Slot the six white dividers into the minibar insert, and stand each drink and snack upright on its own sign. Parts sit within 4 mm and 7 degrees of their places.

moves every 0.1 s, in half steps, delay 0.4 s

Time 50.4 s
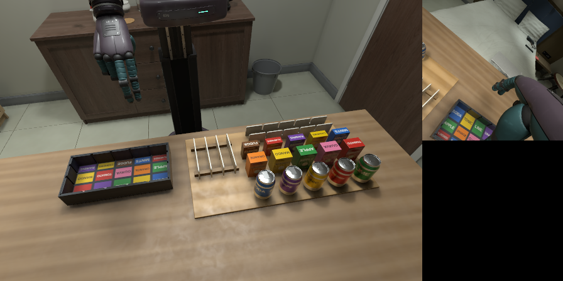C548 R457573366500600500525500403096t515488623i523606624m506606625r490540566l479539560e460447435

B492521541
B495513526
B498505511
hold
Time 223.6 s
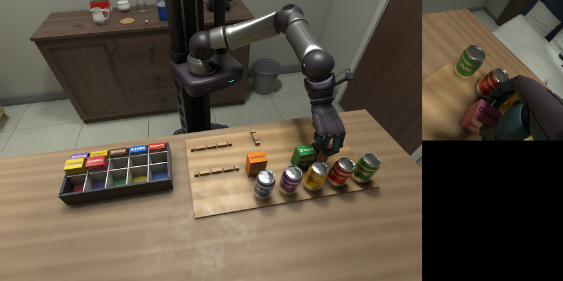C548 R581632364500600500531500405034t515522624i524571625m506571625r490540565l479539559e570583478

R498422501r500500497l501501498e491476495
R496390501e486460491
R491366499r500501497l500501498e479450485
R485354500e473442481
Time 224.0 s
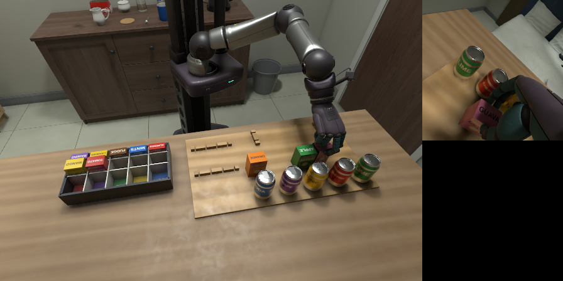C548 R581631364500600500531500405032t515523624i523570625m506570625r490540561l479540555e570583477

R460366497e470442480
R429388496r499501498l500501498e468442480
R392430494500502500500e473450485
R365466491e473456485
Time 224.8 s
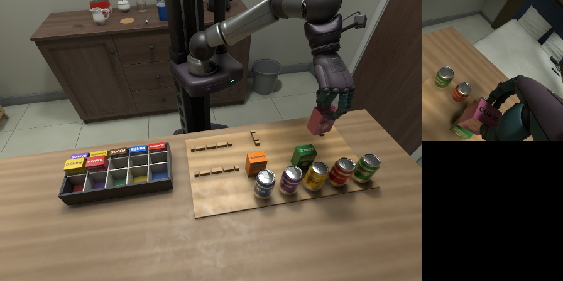C548 R568594363500600500530500405032t515523624i523570625m507570625r490542556l478542551e562567474

R341498490500504500500e459462456
R341498490500506500500e454462449
R343498490e450464445
R344500491501504502500e444466441
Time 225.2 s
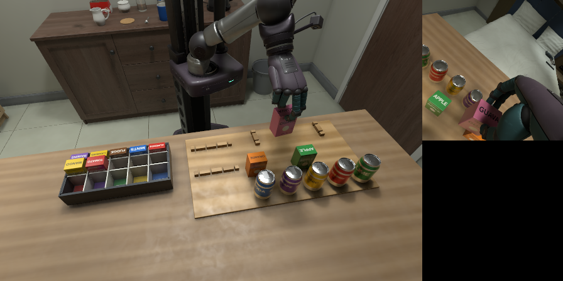C548 R541594362501600500528500404032t515523624i523570625m507570625r490543555l478542551e557560470

R344500491501504502500e438468436
R344498491500506500500e433470434
R344498491e427474430
R344498491500504500500e422478428
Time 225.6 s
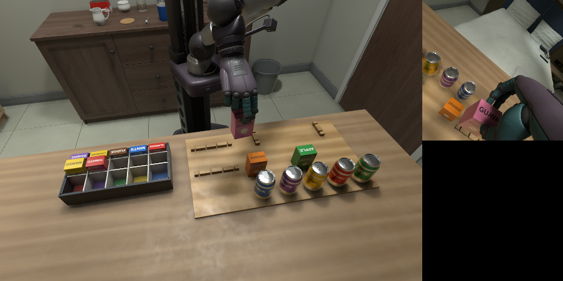C548 R513594360501600500525500403032t515523624i523570625m507570625r490543555l478542551e549553462

R344498491500504500500e416484426
R344498491498504501500e410490426
R344498491498506501500e406496428
R344498491e400504428
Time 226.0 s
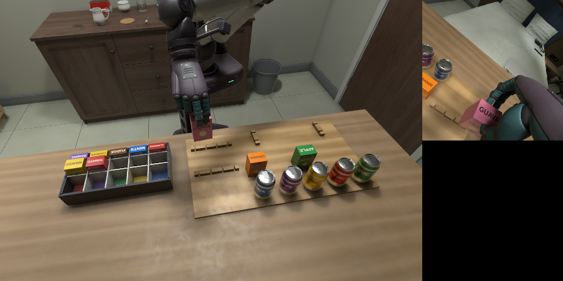C548 R486594358501600500522500403032t515523624i523570625m507570625r490543555l478542551e537547450

R344500491500504500500e394510428
R346506491500504500500e391518432
R355530493e395526436
R371558495498504501500e406536443
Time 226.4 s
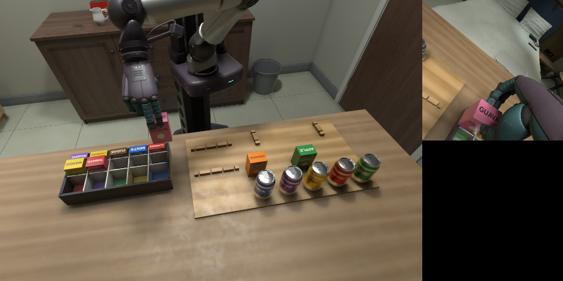C548 R459594357501600500520500402032t515523624i523570625m507570625r490543555l478542551e521545437

R413588498e440538453
R454602499e473536464
R486590501
R497566503
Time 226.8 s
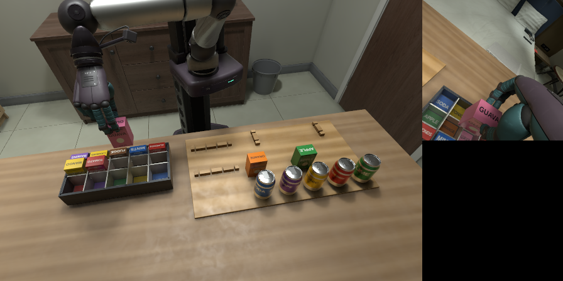C548 R432597355501600501518501402032t515523624i523570625m507570625r490543555l478542551e502548425

R500536504
hold
hold
hold
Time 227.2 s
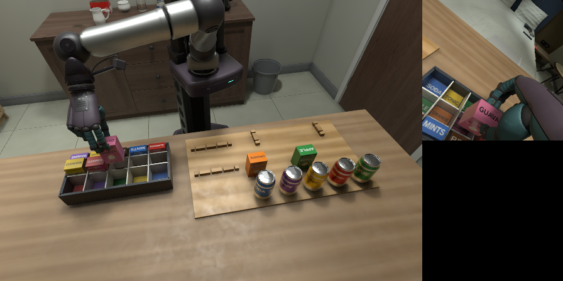C548 R424614354501600500517500401032t515523624i523570625m507570625r490543555l478542551e494554418

hold
hold
hold
R502496506
hold
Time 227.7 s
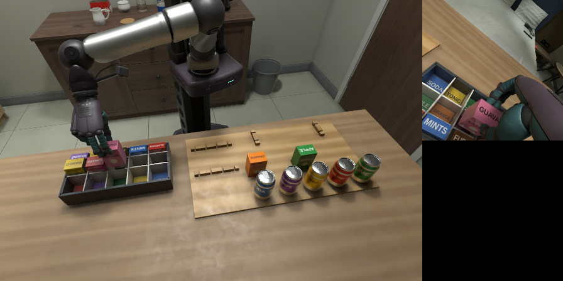C548 R424617354501600500517500401032t515523624i523570625m507570625r490543555l478542551e495555417

Ri500495499m499494498
R501498502
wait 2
R501510504500498500500
R500526504
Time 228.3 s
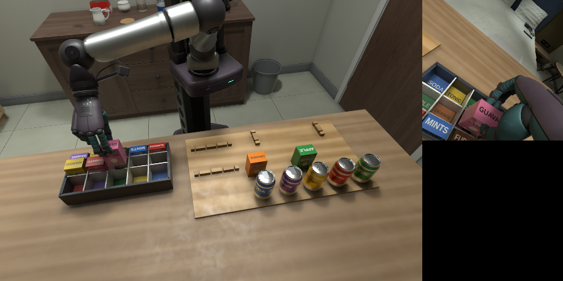C548 R424617355501600500517500401032t515523624i524570625m506570625r490543555l478542551e495555417

R500548504e499518486
R499562503e499524481
R501562502e499524481
R501550502
R501532502
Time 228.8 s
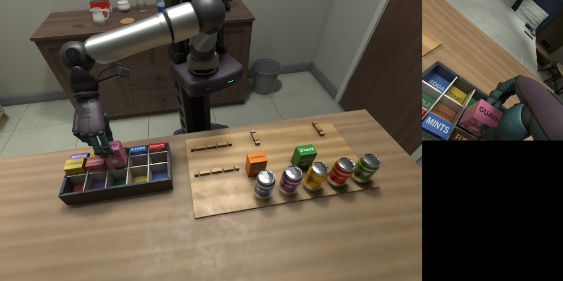C548 R424619355501600500518500402032t515523624i524570625m506570625r490543555l478542551e495555417

R501520502
hold
hold
hold
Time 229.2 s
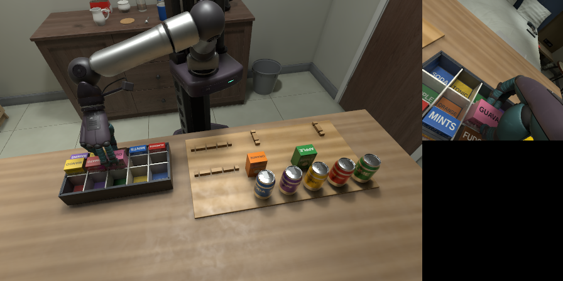C548 R424630355501600500518500402032t515523624i524570625m506570625r490543555l478542551e494559414

Rt500505499i500497499m500497499
R501496502t501500500i500500501m500499500
R501482502t500498500i500502500m500502500
R503464503t500496500i500504500m500504500
R522444502t500492500i500510499m500510500r500499502l500499501e521478520
R548436502i500508500m500508500r500498506l501497503e542472529
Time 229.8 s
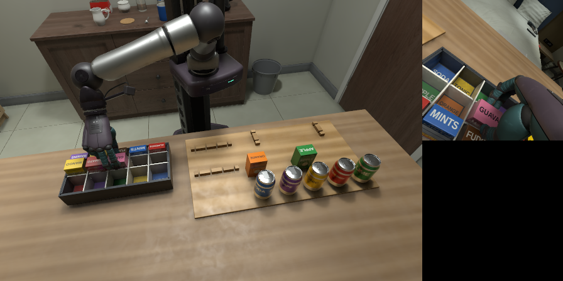C548 R424632355501600500518500402032t515523624i524570625m506570625r490543555l478542551e494560413

R587448502t500496500r500499504l501498505e571470538
R617466501r500497504e593470549
R636484502r500499505l500500502e604476555
R643494501r500499505l500500503e604482562
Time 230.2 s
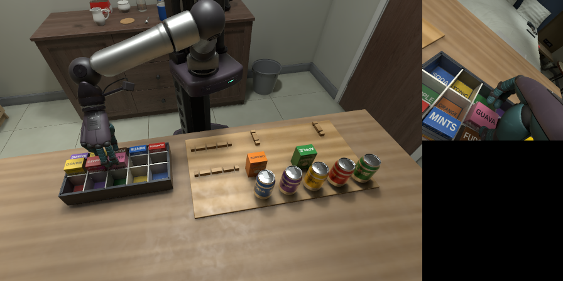C548 R425627355501600500518500402043t515518624i524575625m506575625r490543556l478542551e495558415

R645498502e601488565
R644498500e596494567
R644498500r500500501l500500502e590498570
R644500500e586504569
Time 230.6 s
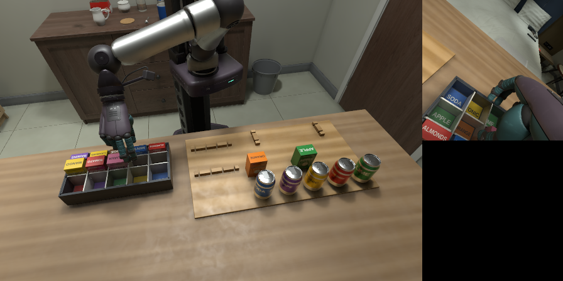C548 R443620354500600500518500402051t515514624i524580626m506580625r490540562l479539556e510553423

R643500501e581510569
R643500501e577516568
R642498499e572520568
R642498499e567524566
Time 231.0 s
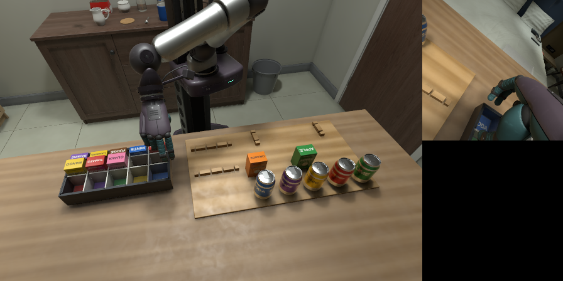C548 R469620354500600500518500402051t515514624i524580626m506580625r490540566l478539558e527551434

R642500499e563530561
R640502500502500499500e557534557
R631510499e550534549
R612516500e542534539
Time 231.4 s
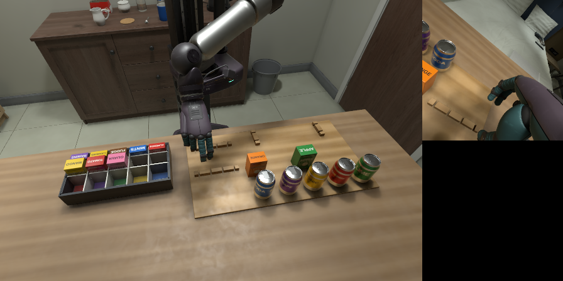C548 R494620354500600500518500402051t515514624i524580626m506580625r490540566l478539559e541553446

R578524501
R546528501
R520522501
hold
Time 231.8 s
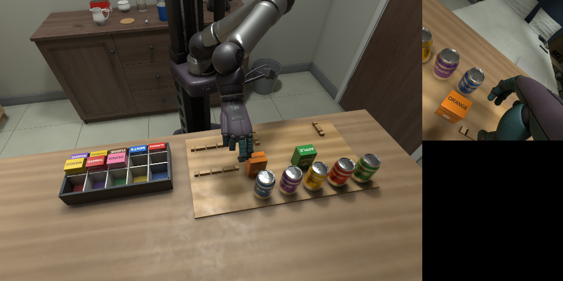C548 R519621353500600500518500402051t515514624i524580626m506580625r490540566l478539559e552559457

R498502501
hold
hold
hold
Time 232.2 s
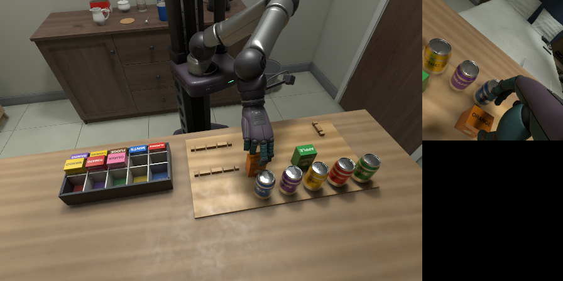C548 R530625353500600501518501402051t515514624i524580626m506580625r490540566l478539560e556563460

hold
R496500500
hold
hold
R496498500
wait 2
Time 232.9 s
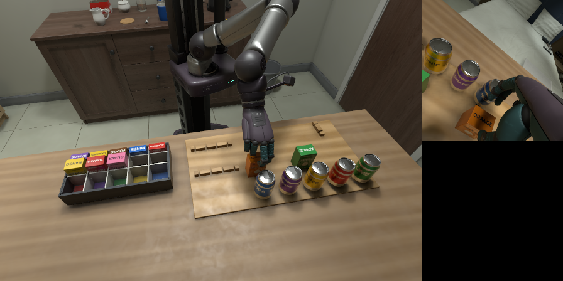C548 R530626353500600501518500402051t515514624i524580626m506580625r490540566l478539560e556563460

R495514504t500505500i500495500m500495500
R494530507498502501500
R494536507t500505500i500495500m500495500
R496528506t500504500i500494500m501495500
R497516503t500504500i500494500m501495500
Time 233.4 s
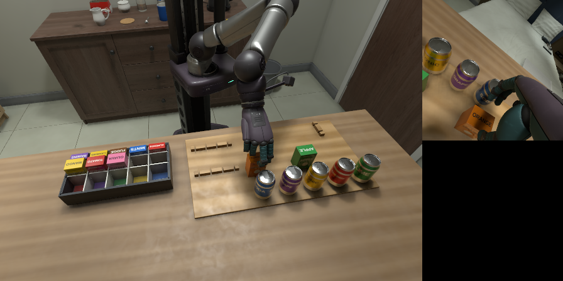C548 R530626353500600500518500402051t515514624i524580626m506580625r490540566l478539560e556563459

Rt500504500i500494500m500495500
R498502501t500504500i500497500m500495500
Rt500502499m500499499
Rt500507499i499496499m500498499r500500498l501500499
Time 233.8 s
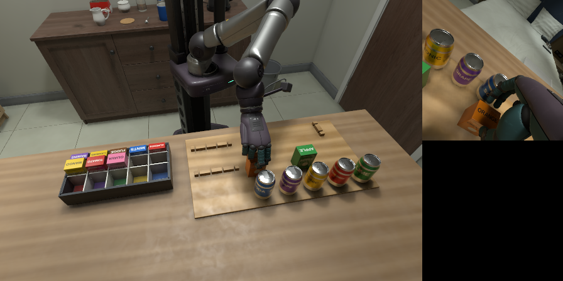C548 R530631354500600500517500401038t515520624i524572626m506572625r490540566l478539560e557564460

Rt500512497i499494498m500496498r500500497l501500497
Rt501512498r500500497
R498498501t501512498i499494499m499495499r500500497l501500497
R498484501r500500497e502502499
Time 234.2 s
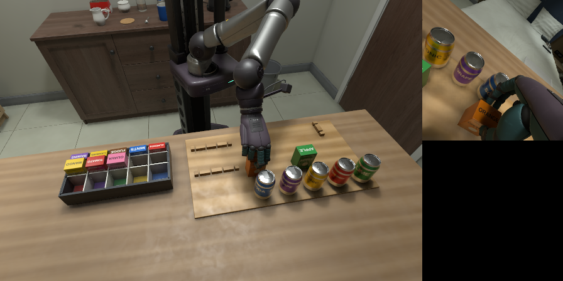C548 R530632354500600500517500401034t515521624i524570626m507570625r490540566l478539559e557564460

R494464500r500500497l500500498e499494503
R483436500m500494498r500500497l500500498e491482504
R464414501e478468500
R430416502i500493498r500501497l500501498e465460488
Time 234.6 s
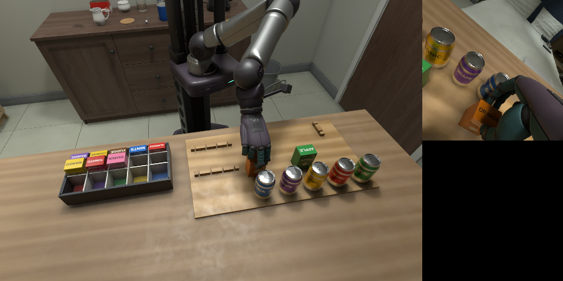C548 R530632354500600500517500401032t515522624i524569625m506570625r490540562l479539556e557564460

R396432503e455456473
R370458504e447458459
R358478505i499494499m500495499r499501499l500501499e441462450
R356492506e439466445
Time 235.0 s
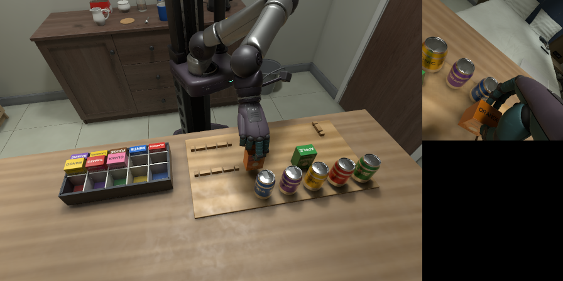C548 R526621354500600500517500401032t515522624i523569626m506569625r491540559l479539554e555561460

R354498507e435472440
R354498507r500502499l500501499e432476437
R354498507e427482435
R355498504e422486434
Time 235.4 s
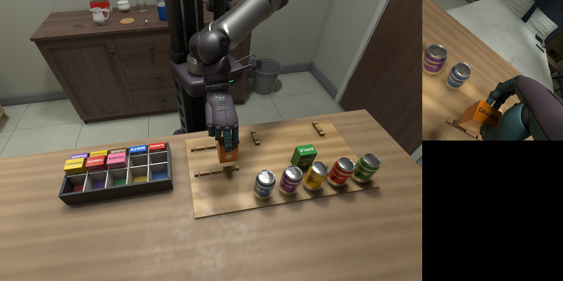C548 R504614355500600500517500401032t515522624i524569625m506569625r490541557l478541552e547554455

R356498506e418490434
R356498506e413496433
R358498505e412502436
R369502505e414506440
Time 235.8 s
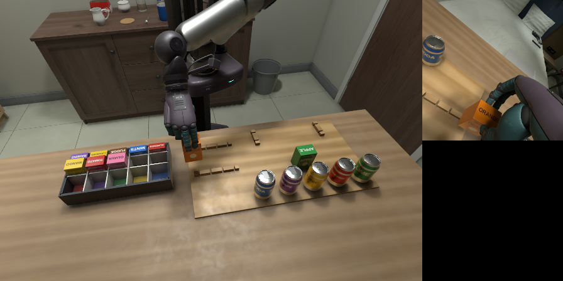C548 R479614356500600500517500401032t515522624i524569626m506569625r490543556l478542551e535549444

R384506506e421510448
R414512506
R444516505
R474512504
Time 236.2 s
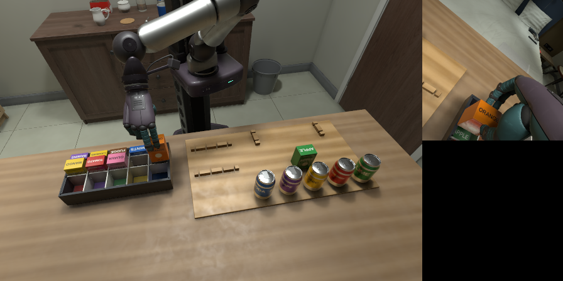C548 R454614356500600500517500401032t515522624i524569626m506569625r490543556l478542551e519548432

hold
hold
R501498502
hold
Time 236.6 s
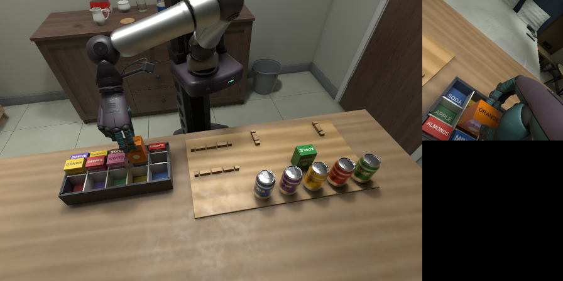C548 R439616357500600500517500401032t515522624i524569626m506569625r490543556l478542551e508550425

hold
hold
R503498503
hold
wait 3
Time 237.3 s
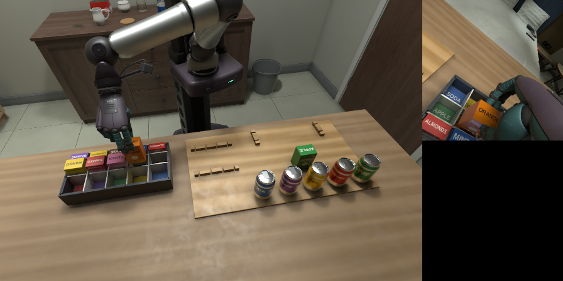C548 R438617357500600500517500401032t515522624i524569626m506569625r490543556l478542551e507550424

R499502503500502500500
R499510503498504501500
R499520503
R498528501
R498542501e500518485
R498554501e501522480
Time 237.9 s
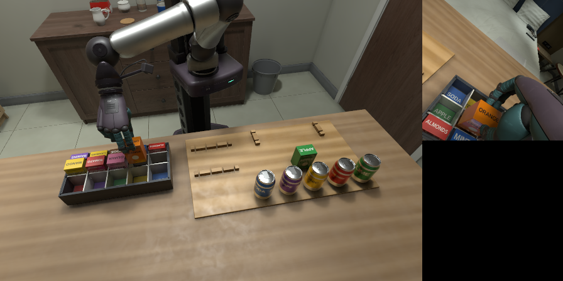C548 R439617357500600500517500401032t515522624i524569626m506569625r490543556l478542551e507550424

R501556502
R501546502
R499530503
R499518503
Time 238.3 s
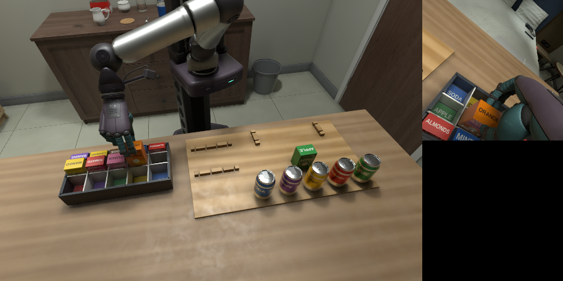C548 R439622357500600499515499401032t515522624i524569626m506569625r490543556l478542551e507551423

hold
R501502502
hold
hold
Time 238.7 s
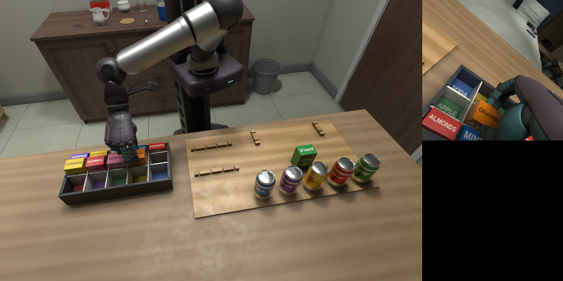C548 R439631357500600500515500401032t515522624i524569626m506569625r490543556l478542551e507554420

Rt501506499i500497499m500497499
R499496503t501500500i500500501m500499500
R499480503t500498500i500502500m500502500
R505460502t500496500i500504500m500504500
R529434502t500491500i500511499m500511500r500499502l500499501e527478530
R562424503t500493500i500509500m500509500r500500504l501498505e550474545
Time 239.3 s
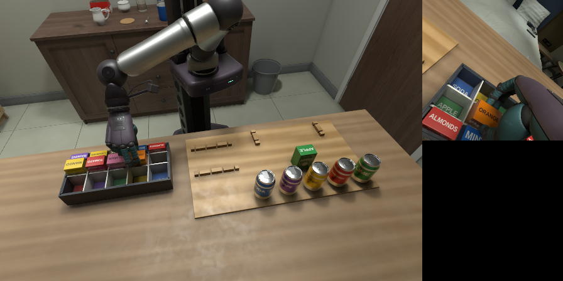C548 R439632357500600499515499401032t515522624i524569626m506569625r490543556l478542551e507554420

R603438504t500496500r500499504l500499503e576474560
R631460506i500501500r500498506l501498505e589478572
R649482505502498499500t500501500l501499504e596486578
R653492506r500499505e595496581
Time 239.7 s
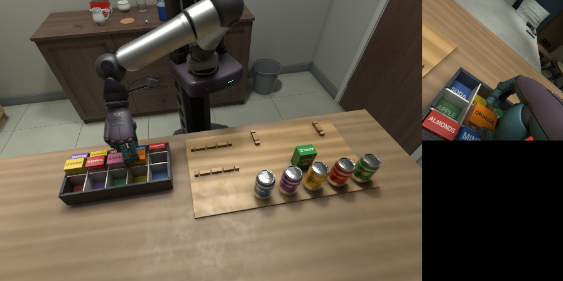C548 R440626357500600499515499401043t515517624i524575626m507575626r490543556l478542551e508552423

R654498508r500500502l500500502e590504580
R654498508r500500502e586510582
R654498508l500500501e581516580
R655500505e576524577
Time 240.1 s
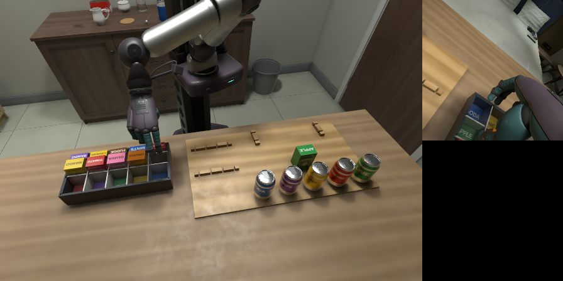C548 R461618357500600499515499401052t515513624i524580626m507580625r490540563l479539557e523548434

R655500505e571530575
R655498505e565534571
R656498507e561538566
R653500506500498500500e556542559
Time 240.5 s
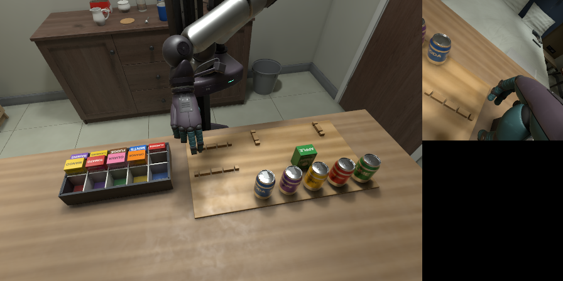C548 R488617358500600500516500401051t515514624i524580626m507580625r490540566l479539559e539549448

R653500506e549546554
R653500506501498497500e545548547
R653500506e540548540
R650504505e537550533
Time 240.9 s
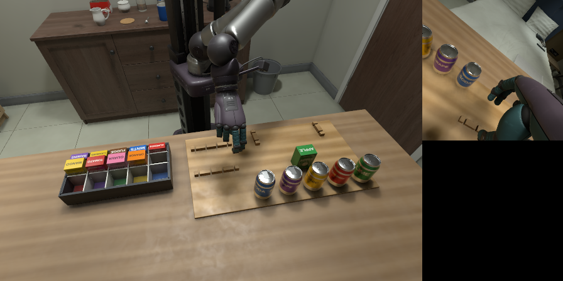C548 R516617358499600500516500401051t515514624i524580626m507580625r490540566l479539559e551555461

R640516505e534552525
R623528505e531552518
R583538503
R546540503
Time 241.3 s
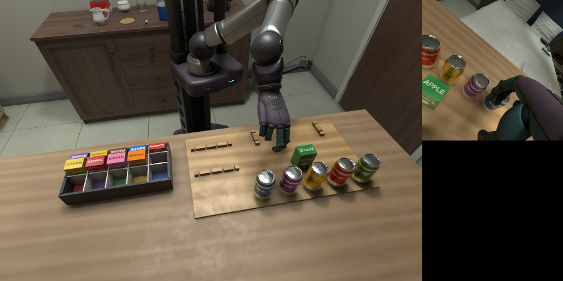C548 R544618359500600500517500401051t515514624i524580626m507580625r490540566l479539559e559564470

R515528500
R503512501
hold
hold
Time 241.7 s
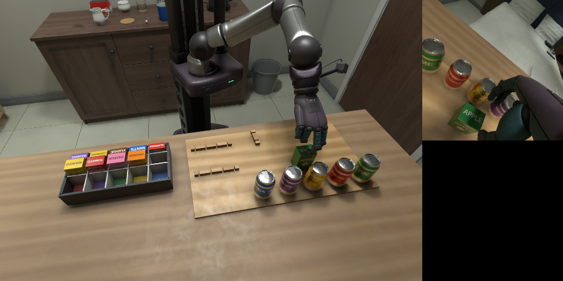C548 R566622360500600500517500401051t515514624i524580626m507580625r490540566l479539559e565572474

hold
hold
R496498500
hold
R496498500
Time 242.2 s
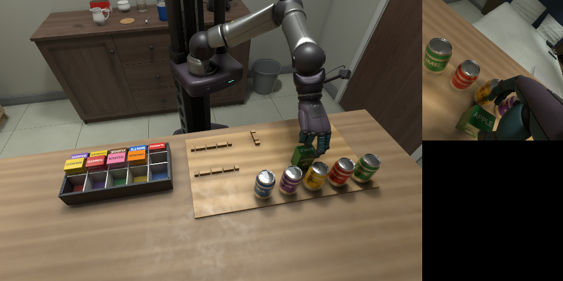C548 R568626360500600500517500401051t515514624i524580626m507580625r490540566l479539559e566574474

R496498500
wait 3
R495514504500498500500t500505500i500495500m500495500
R494530507
R496536506t500505500i500495500m500495500
R497528503t500504500i500494500m500495500e507516501
R496516501t500504500i500494500m500495500
R496508501t500504500i500494500m500495500
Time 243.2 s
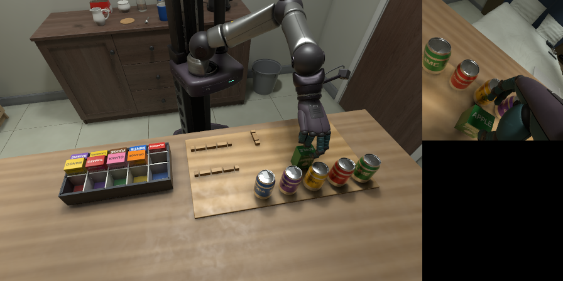C548 R568626359500600500517500401049t515515624i524579626m507579626r490540566l479539559e566574474

Rt500501500i500499500m500495500
Ri500498500m500499500
Rt500506499i499496499m500498499r500500499l500500499
Rt501511498i499494498m500497498r500500497l500500497
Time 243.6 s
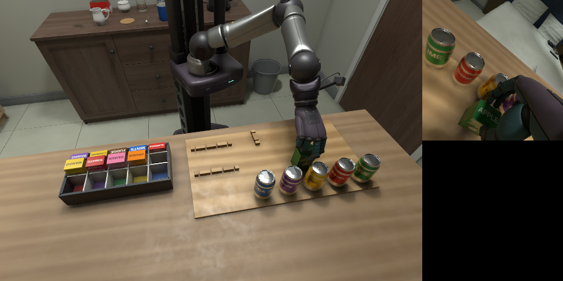C548 R567632360500600500518500402036t515521624i524571626m506572625r490540566l479539559e567576474

Rt501513497i499494498m500495498l501500497
R498496501r500500497
R498480501i499493499m499495499r500500497l501501498
R494458500r500500497l501501498
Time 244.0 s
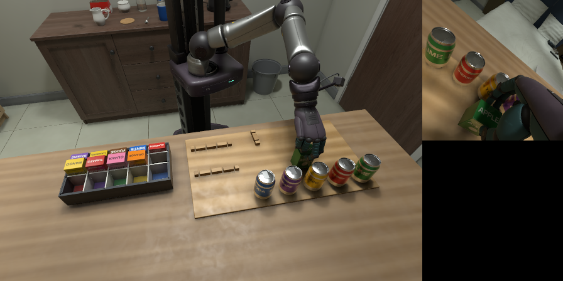C548 R567632360500600500518500402034t515521625i524570626m507570626r490540566l479539559e567576474

R477428501r500500497l500500498
R452408500r500500497l500500498e480460497
R413416498e475452491
R379438499r500501498l500501498e467446483
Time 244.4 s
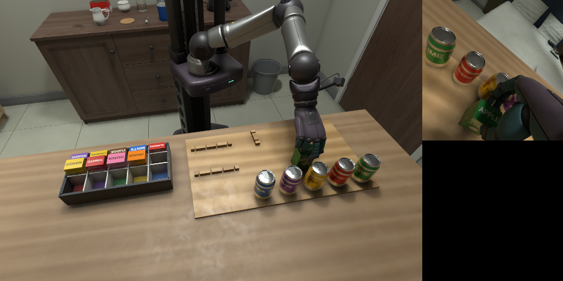C548 R567631360500600500518500402032t515523624i524570625m506570625r490540562l479540556e567576474

R355466498e463444476
R345484500e460446469
R342496498t500511498r499501499l500501499e457450461
R342498498e454452454
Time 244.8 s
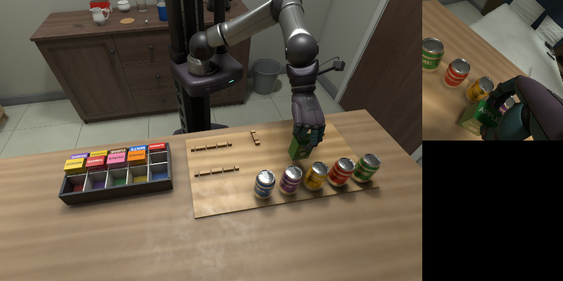C548 R561618360500600500518500402032t515522624i523569626m506570625r490540559l479540553e563569474

R343500500e450454449
R345498500r500501499e445458444
R345498500e439460438
R344498498e435466433
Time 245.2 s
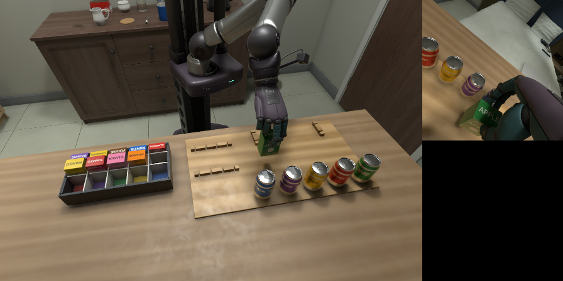C548 R535614360500600500518500402032t515522624i523569626m506570625r490541557l478541552e556559469

R342498498e429470429
R343498500500502500500e425474426
R343498500e421480426
R345498500e416488424
